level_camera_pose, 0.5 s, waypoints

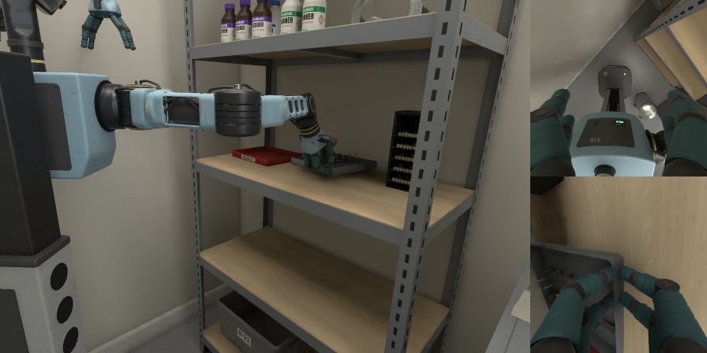R 191 242 961, 40 87 28, -70 49 -52, 0, tips 19 -7 131, 19 7 130, -19 7 130, -19 -7 131. L -487 -119 1041, 0 100 0, 100 0 -2, 112, tips 19 66 131, 19 -66 131, -19 -66 131, -19 66 131. Camera 1235, 1 27 96, 100 -2 0
R548560490540587528430549448000t500500500i500500500m500500500r500500500 L378470510500600500600500498112t500500500i500500500m500500500r500500500

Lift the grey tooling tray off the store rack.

R546549490543585532432553450000t500532478i500461468m500461468r500540463
